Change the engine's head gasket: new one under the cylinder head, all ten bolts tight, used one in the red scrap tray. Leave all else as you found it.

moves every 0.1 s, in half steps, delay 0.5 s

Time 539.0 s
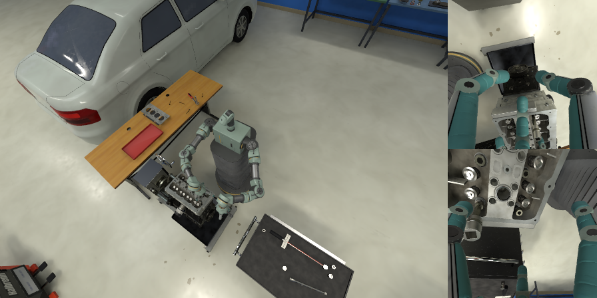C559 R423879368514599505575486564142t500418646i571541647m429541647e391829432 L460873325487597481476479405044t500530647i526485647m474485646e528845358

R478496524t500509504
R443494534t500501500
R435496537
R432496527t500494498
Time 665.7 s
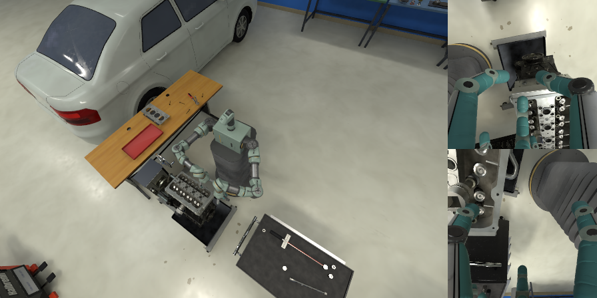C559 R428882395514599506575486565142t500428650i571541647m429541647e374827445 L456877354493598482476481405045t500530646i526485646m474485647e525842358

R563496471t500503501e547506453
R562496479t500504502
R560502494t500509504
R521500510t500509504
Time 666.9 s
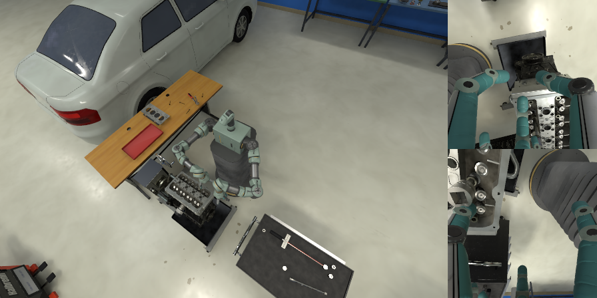C559 R428881395514599505574486566142t500425649i571541647m429541647e374828444 L456877354493598483476481405045t500530646i526485646m474485647e525842358

R563496471t500503501
R566498481
R562500494t500510504
R524500514t500512505
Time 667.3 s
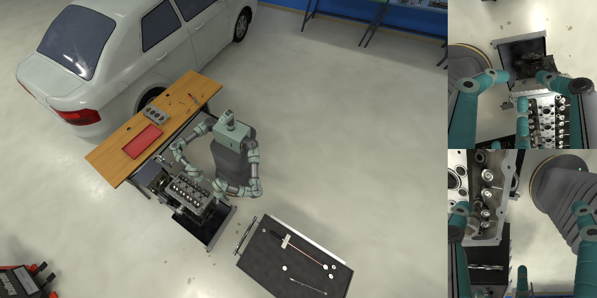C559 R420881396514599505575485564142t500415645i571541647m429541647e370828449 L454877355494598482476481405045t500530646i526485646m474485647e525842358

R476498525t500505502
R443498532t500500501
R439498535t500498499
R432498525t500493497
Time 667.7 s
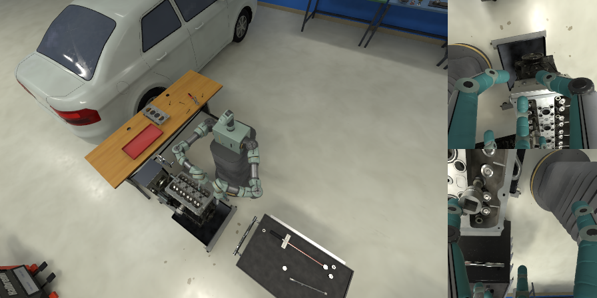C559 R431881392514599506575486564142t500415645i571541647m429541647e377827442 L455877354493598483476481405045t500530646i526485646m474485647e525842358

R429498513t500486495
R444496502t500480493
hold
R498496502t500499500
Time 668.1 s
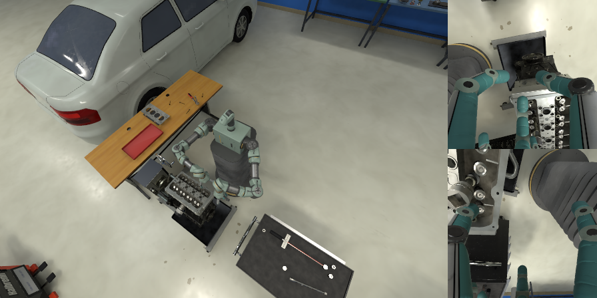C559 R427881396514599505574486566140t500430651i571541647m429541647e372827446 L456877354493598482476481405045t500530646i526485646m474485647e525842358

Rt500503502
Rt500504502
hold
hold
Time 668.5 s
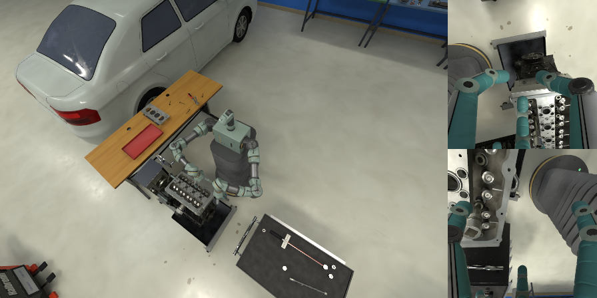C559 R417881398514599505575486564142t500415645i571541647m429541647e368828451 L455877355493598482476481405045t500530646i526485646m474485647e525842358

R521500492
R544500481
R562498473
R561498471
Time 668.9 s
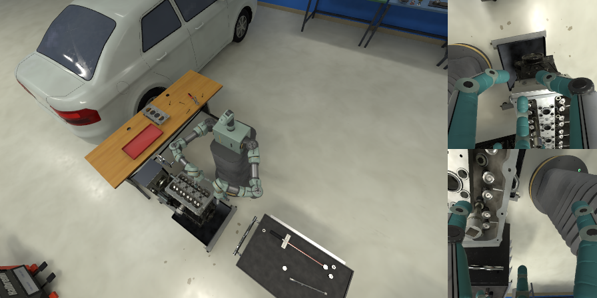C559 R418881398514599505575486564142t500418647i571541647m429541647e368827451 L456877354493598482476481405045t500530646i526485646m474485647e525842358

R566498479
R566500493t500511505
R527500511t500514506
R478496524t500507503
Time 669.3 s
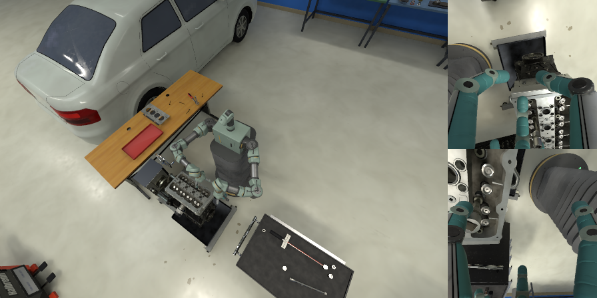C559 R422881396514599506575486564142t500417646i571541647m429541647e370827449 L455877354493598482476481405045t500530646i526485646m474485647e525842358

R443496532t500500499
R437496535
R432498527t500493498
R431498513t500486496
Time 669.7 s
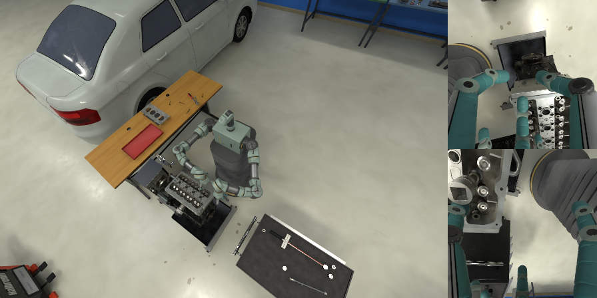C559 R432881392513599506575486564142t500417646i571541647m429541647e377827442 L455877354493598483476481405045t500530646i526485646m474485647e525842358

R448498501t500483495
R478498500t500494498
Rt500501500
hold
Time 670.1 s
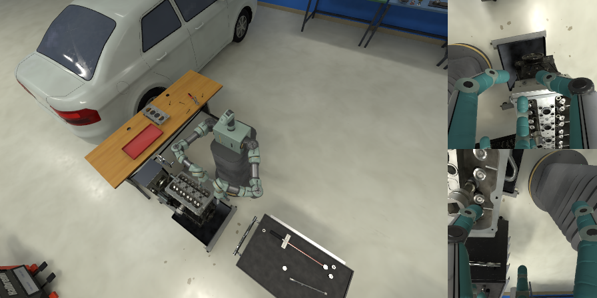C559 R426881397514599505574486565140t500431650i571541647m429541647e372827446 L456877355493598482476481405045t500530646i526485646m474485647e525842358

Rt500503501
hold
R498498502
R508498495
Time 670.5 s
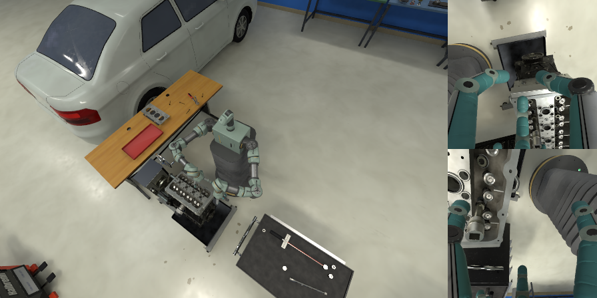C559 R417881397514599506575486564142t500415646i571541647m429541647e368827451 L455877354493598483476481405045t500530646i526485646m474485647e525842358

R523498486e520508478
R540498476e530510465
R545498473
R547498473
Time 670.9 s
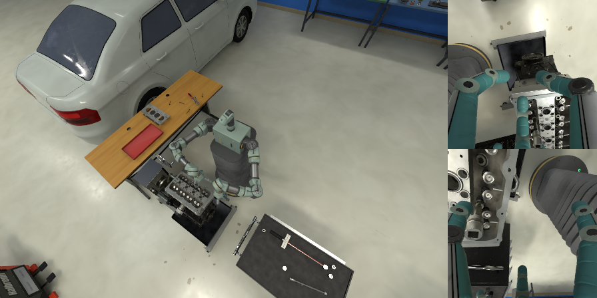C559 R418881398514599505575486564142t500418647i571541647m429541647e368827451 L456877354493598482476481405045t500530646i526485646m474485647e525842358

R551500473
R557502486
R557504508t500506502
R535504529t500502501
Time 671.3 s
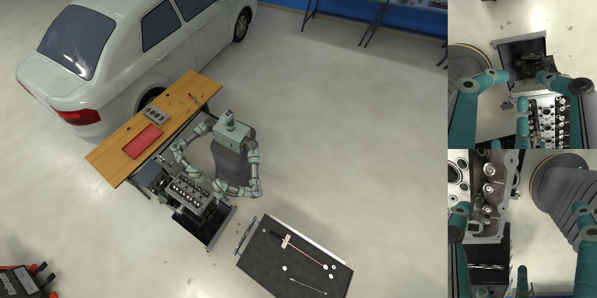C559 R422881395514599506575486564142t500418647i571541647m429541647e370828448 L455877354493598483476481405045t500530646i526485646m474485647e525843358

R500502536
R465498534t500499500
R451496531
R449496531
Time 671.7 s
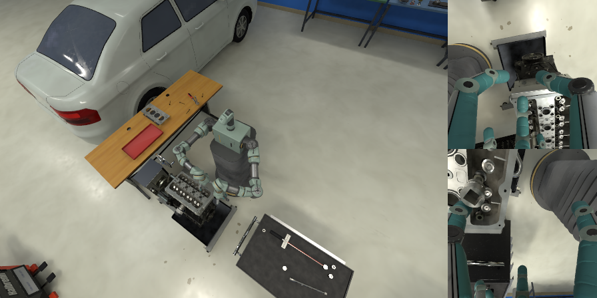C559 R431881391514599506575486564142t500418647i571541647m429541647e378827441 L455877354493598482476481405045t500530646i526485646m474485647e525842358

R447498534t500496498
R442498520t500493497
R441492494t500492497
R463490476t500497499
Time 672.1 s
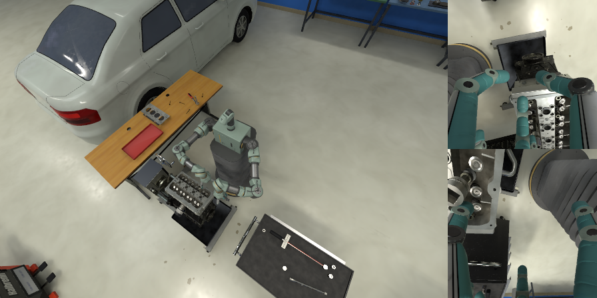C559 R430882396514599505575486565142t500421648i571541647m429541647e374827445 L455877354493598482476481405045t500530646i526485646m474485647e525842358

R501490470t500501500
R536496474
R550498475
R550498475
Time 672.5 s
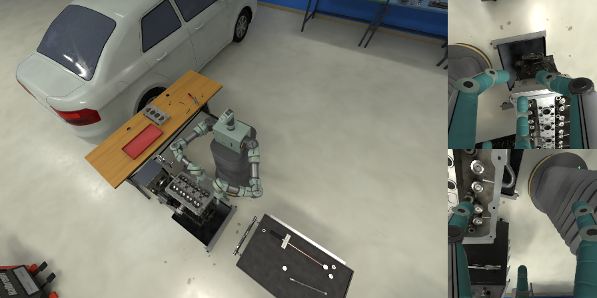C559 R420881399514599505575486564142t500417646i571541647m429541647e368828451 L455877354493598482476481405045t500530646i526485646m474485647e525842358

R553498472
R557500486t500507504
R559504510t500508504
R537504528t500503501
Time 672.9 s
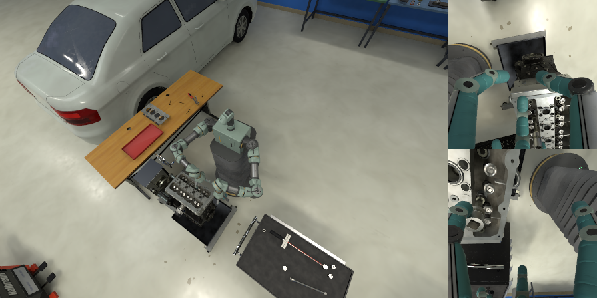C559 R422881394514599506576486564142t500415645i571541647m429541647e372827447 L455877354493598482476481405045t500530646i526485646m474485647e525842358

R500502534t500500499
R465498532t500498499
R449496531
R449496533
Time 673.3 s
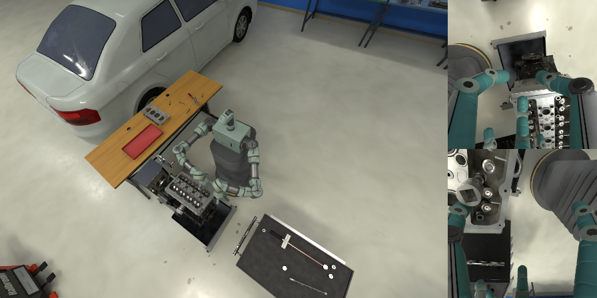C559 R430881390514599506575486564142t500418647i571541647m429541647e377827442 L455877354493598482476481405045t500530646i526485646m474485647e525842358

R449498533
R444496520t500494498e469510533
R441492496t500494498e482508520
R463490478t500498499e502508498
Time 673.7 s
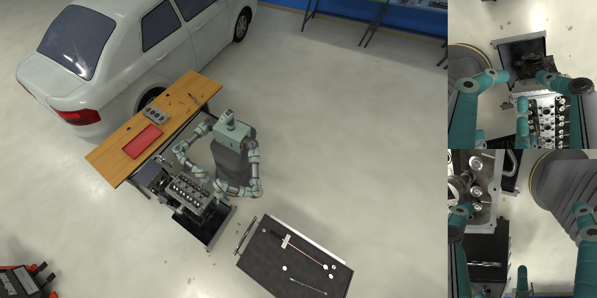C559 R429881396514599505575486564142t500420647i571541647m429541647e374827445 L455877354493598482476481405045t500530646i526485646m474485647e525842358

R501490470t500501500
R535496472t500501500
R552500474
R552498474
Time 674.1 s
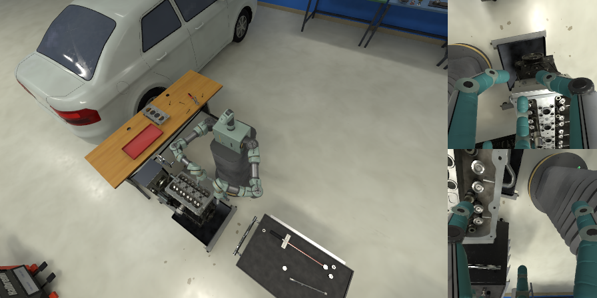C559 R422881400514599505575486564142t500418647i571541647m429541647e369827450 L455877354493598482476481405045t500530646i526485646m474485647e525842358

R553496472
R557500486t500507503
R557504510t500508504
R537504530t500503502
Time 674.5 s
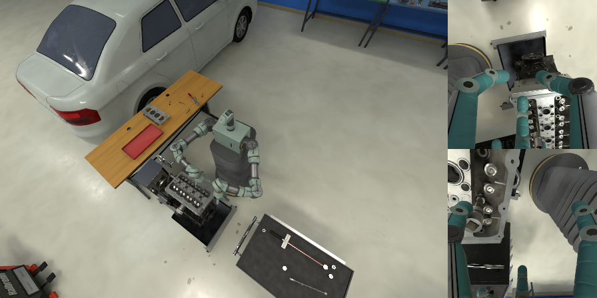C559 R421881395514599506575486564142t500417646i571541647m429541647e370828448 L455877354493598482476481405045t500530646i526485646m474485647e525842358

R500502536t500499500
R465498532
R451498529t500499499
R449498531
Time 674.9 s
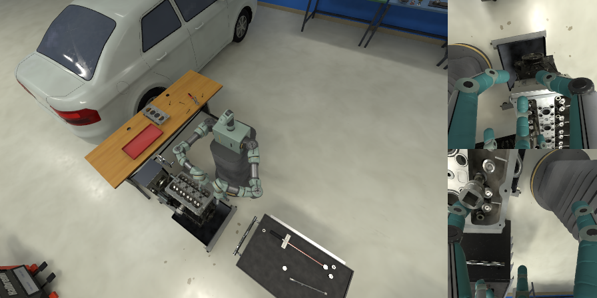C559 R430881390514599506575486564142t500417646i571541647m429541647e377827442 L455877354493598483476481405045t500530646i526485646m474485647e525842358

R447498534
R440496520t500492497
R439490494t500491497
R452490481t500497499
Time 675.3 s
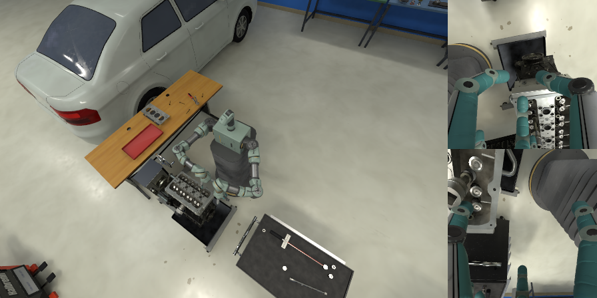C559 R431881395514599505575486564142t500419647i571541647m429541647e375827443 L456877354493598482476481405045t500530646i526485646m474485647e525842358

R474490483t500501500
hold
hold
hold
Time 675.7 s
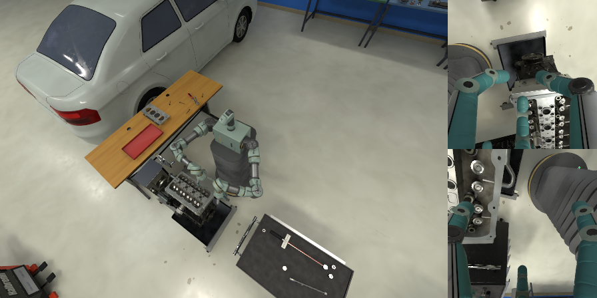C559 R422881400514599505575486564142t500418647i571541647m429541647e369828450 L455877354493598482476481405045t500530646i526485646m474485647e525842358

hold
R517500494
R537500486
R552500478
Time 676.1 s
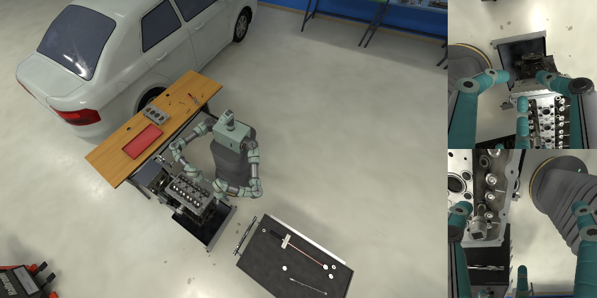C559 R417880397514599506575486564142t500418646i571541647m429541647e368827451 L455877354493598482476481405045t500530646i526485646m474485647e525842358

R552498476
R550496475
R554498478t500504502
R558502498t500506503
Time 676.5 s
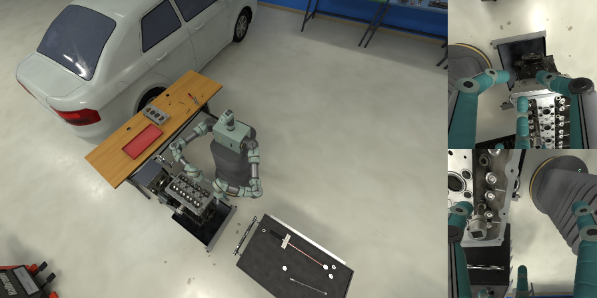C559 R418880396514599505575486564142t500418646i571541647m429541647e368827451 L455877354493598482476481405045t500530646i526485646m474485647e525842358

R550506519
R518504534
R481500534t500499500
R455496533
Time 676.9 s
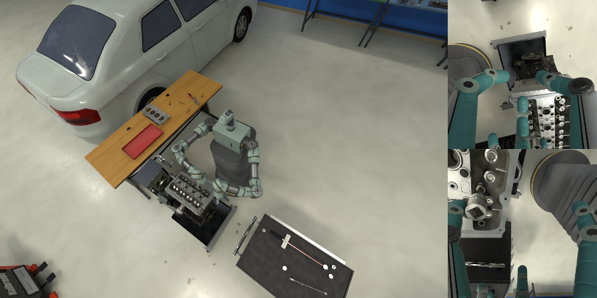C559 R428880391514599506576486564142t500416646i571541647m429541647e376826443 L455877354493598482476481405045t500530646i526485646m474485647e525842358

R449496531
R449498533
R445498530t500497498
R441494508t500494497
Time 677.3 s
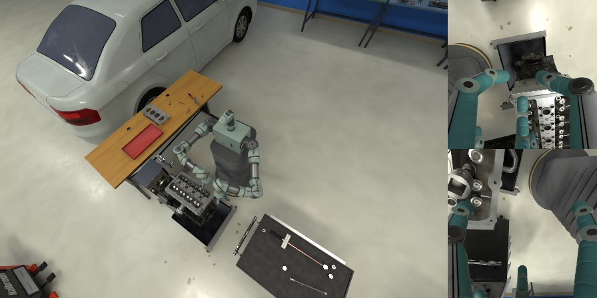C559 R434881394513599505575486564142t500419647i571541647m429541647e378826441 L456877354493598482476481405045t500530646i526485646m474485647e525842358

R444490486t500495497
R464490480t500499500
hold
Rt500501501
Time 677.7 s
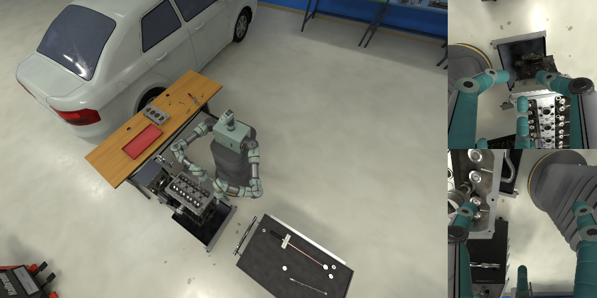C559 R426881399514599505575486565142t500423649i571541647m429541647e371827447 L456877354493598482476481405045t500530646i526485646m474485647e525842358

hold
hold
R497468510
R490442521e493466513
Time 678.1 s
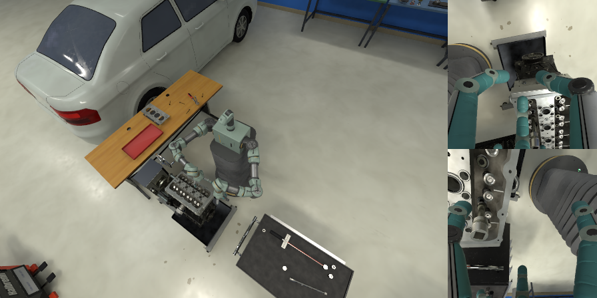C559 R417880397514599506575486564142t500417646i571541647m429541647e368827451 L455877354493598483476481405045t500530646i526485646m474485647e525842358

R462440538e474470537
R433466553 L495496509500502500500
R408490562 L467494528498512500500
R398500567 L433492549498524498500
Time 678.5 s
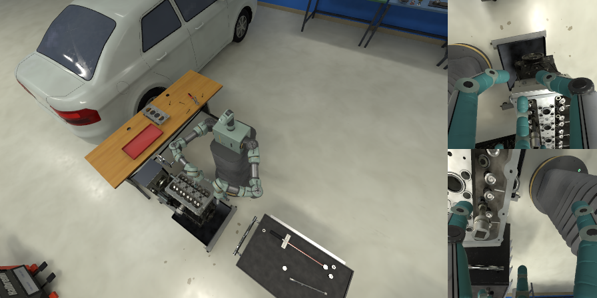C559 R417880398514599506575486564142t500418647i571541647m429541647e368826451 L455877354493598482476481405045t500530646i526485646m474485647e525842358

R396502567 L406492566498532496500
R396502567 L399490571500534496500
R400500567 L399492571500534496500
R400498567 L401490571500534498500
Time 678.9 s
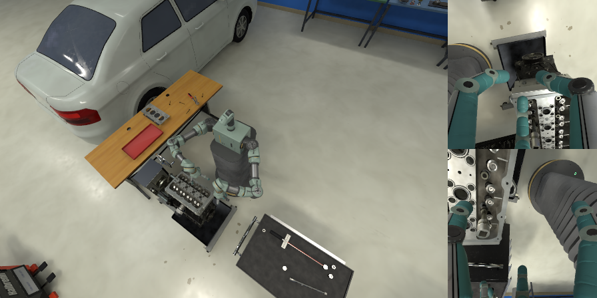C559 R410872403514599505575486564142t500418647i571541647m429541647e364822457 L455877355493598483476481405045t500530646i526485646m474485647e525842358

R402498565 L403490570498534496500
R408498562 L403492570498536496500
R436500543 L403490570498536496500
L408490566500534498500
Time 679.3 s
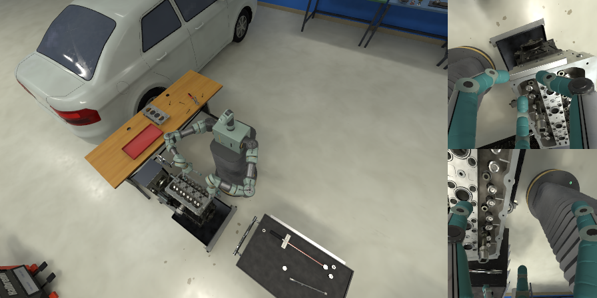C559 R392873415514599505575486564142t500418647i571541647m429541647e354823473 L440876365492598483458481411045t500530646i526485646m474485647e511841359

R494498505 L439492547500522500500
hold
L498498504
hold
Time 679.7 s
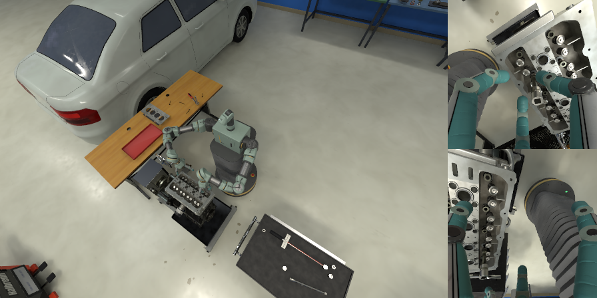C559 R374873427514599505575486564142t500418647i571541647m429541647e348825491 L420875379491598484438482424045t500530646i526485646m474485647e488839366

hold
hold
hold
hold
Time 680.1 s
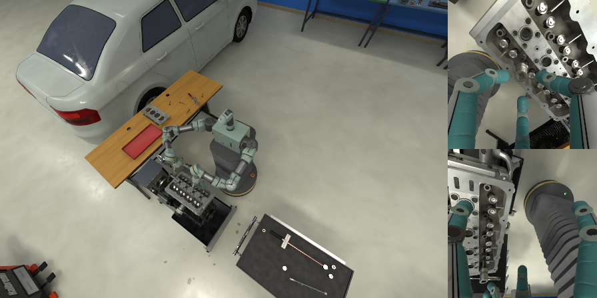C559 R372873427514599505575486564142t500418647i571541647m429541647e348825492 L412874385490598485431483430045t500530646i526485646m474485647e480839371

R506496499 L506496499
hold
hold
hold
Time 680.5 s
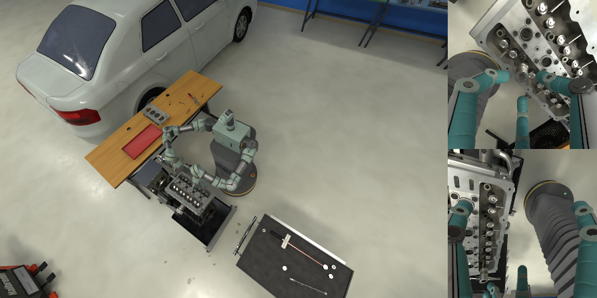C559 R372873427514599505575486564142t500418647i571541647m429541647e348825492 L412874385490598485431482430045t500530646i526485646m474485647e480839371

hold
L504510502
L504524502
L504534502
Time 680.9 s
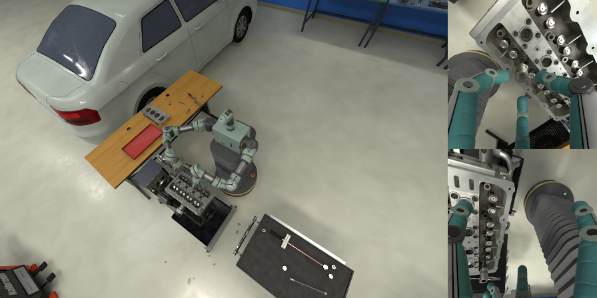C559 R373873427514599505575486564142t500418647i571541647m429541647e348825492 L412874384490598485431482430045t500530646i526485646m474485647e480839370

L504536500
L504536500
L504534500e499544508
L502522502
hold
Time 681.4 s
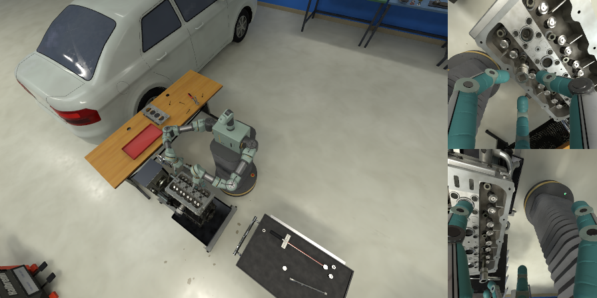C559 R373873427514599505575486564142t500418647i571541647m429541647e348825491 L412876385490598485431482430045t500530646i526485646m474485647e481840370

hold
hold
hold
hold
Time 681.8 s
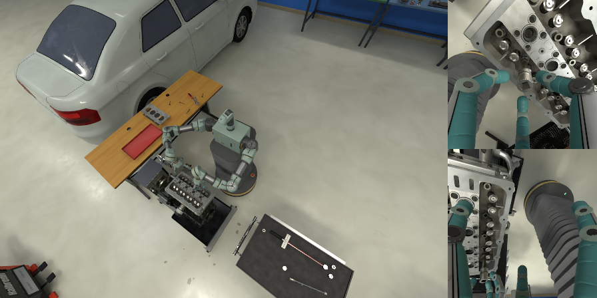C559 R373873427514599505575486564142t500418647i571541647m429541647e348825491 L412883384490598485431482430045t500530646i526485646m474485647e481846371

L504498500
L506498499
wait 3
Lt500497501i497501501m504502500
Lt500496501i496502501m505502500
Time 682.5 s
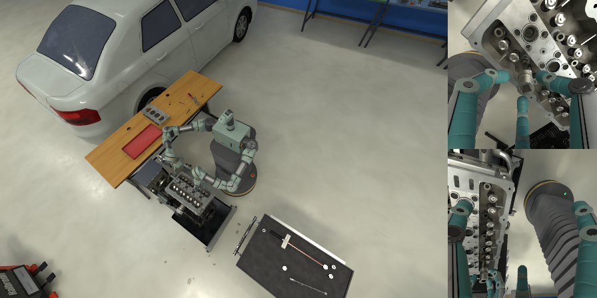C559 R373873427514599505575486564142t500418647i571541647m429541647e348825491 L412884384490598485431482430045t500530646i526485646m474485647e481848371

Lt500496500i496502500m505502500
Lt500494500i494503500m505503500
Lt500494500i494503500m505503500
Lt500495500i495503500m505503500
Lt500500499i494503500m505503500
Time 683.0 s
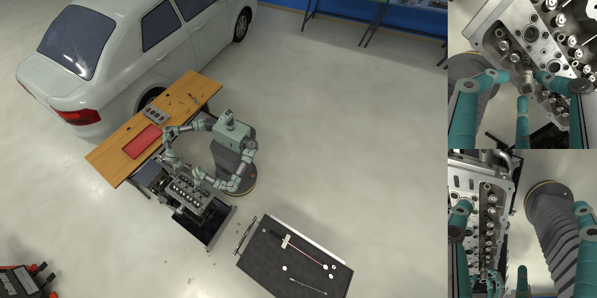C559 R373873427514599505575486564142t500418647i571541647m429541647e348825491 L412884384490598485431482430042t500529647i525486647m475486647e481848371

Lt500501499i495503499m505503499
Li495503500m505503500
Li495503500m505503500
Li495503500
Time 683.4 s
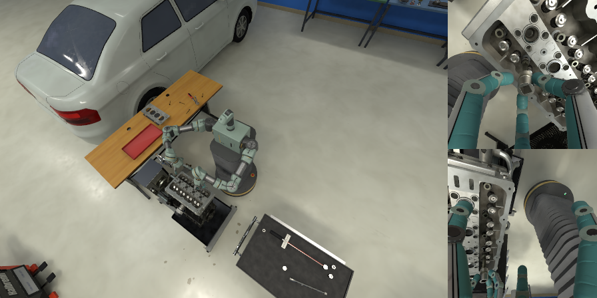C559 R373873427514599505575486564142t500418647i571541647m429541647e348825491 L412884384490598485431482430029t500523647i519489647m481489647e481848371

Li495503500m501501500
Lt500487495i485509490m516509490
Lt500474487i472516476m530517476
Lt500465479i464521463m538522462
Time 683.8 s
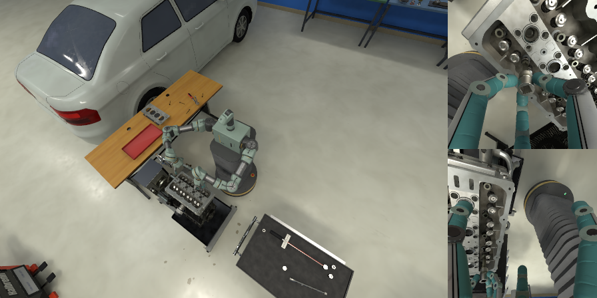C559 R373873427514599505575486564142t500418647i571541647m429541647e348825491 L412884384490598485431482430021t500525647i514492647m487492647e481848371

Li466521465m536522464
Lt500467480
Li467522466
hold
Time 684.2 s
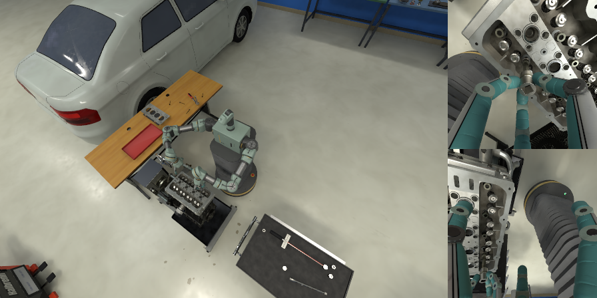C559 R373873427514599505575486564142t500418647i571541647m429541647e348825491 L412884384490598485431482430016t500524646i509494647m489494646e481848371

hold
L502496500502486502500
L500496500502472504500m534524464
L498494498505460506500
L498494500505458508500
L500494500505458508500
L500496500505458508500
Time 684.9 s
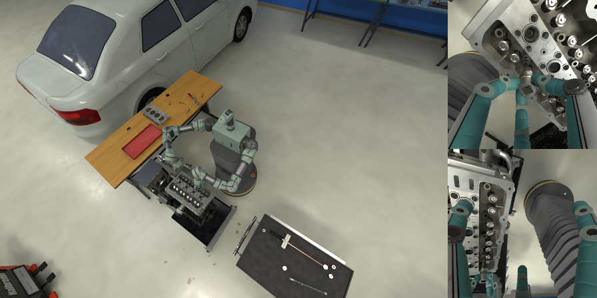C559 R373873427514599505575486564142t500418647i571541647m429541647e348825492 L412884384490598485432482429014t500523646i508494646m491493646e481848371

L500496500505458506500e498494500
L500494500503460506500
L502488502502472504500i468523467m534524465
L504476504
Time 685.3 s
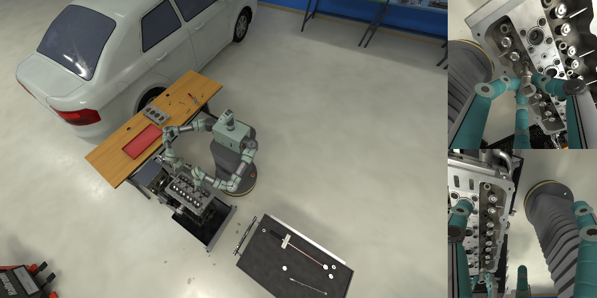C559 R373873427514599505575486564142t500418647i571541647m429541647e348825492 L411884384490598485449482416014t500523646i508494645m491493646e481846371

L507464505
L507456507
L507452507
L507452507500500500500
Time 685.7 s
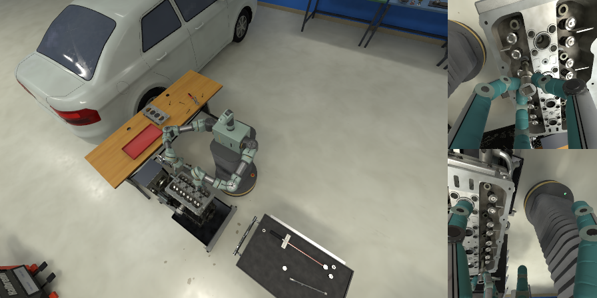C559 R373873427514599505575486564142t500418647i571541647m429541647e348825492 L411884384490598485474483405014t500523646i508494645m491494646e481843370

L507466505
hold
hold
hold
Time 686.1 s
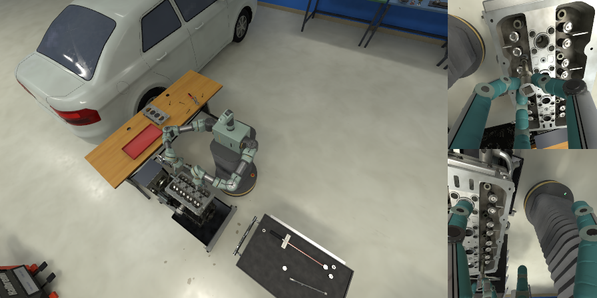C559 R373873427514599505575486564142t500418647i571541647m429541647e348825492 L412878384490598485475483405014t500523646i508494645m491494646e481839370

B500499500
Li468523468m533525465 B500493500
B500481499
B500467499
